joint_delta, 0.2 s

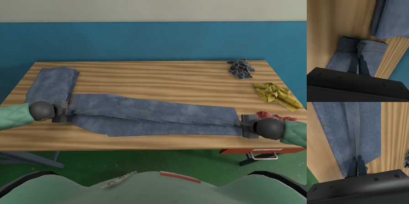R joints 55 94 -101 138 20 -46 -15, 442 -462 838, 50 1 -87, 87 0 50, 4. L joints 71 89 -110 131 31 -46 158, 522 478 841, 50 0 -87, 87 0 50, 7. Torso joints 746. Base. Head 0 54. Camera 128 0 1496, 58 0 -81, 0 -100 0

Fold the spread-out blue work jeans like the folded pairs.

R494501494499485503509496 L493501496501484503511499 B500500500 E501500
